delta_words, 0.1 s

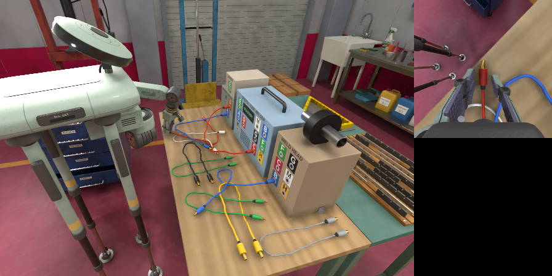R -226 705 1101, -22 97 13, 51 0 86, 35. Base. Camera 1549, 0 57 82, 100 0 0

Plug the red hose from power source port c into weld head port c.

R down 2 tipaway 1 close 35 B500500500
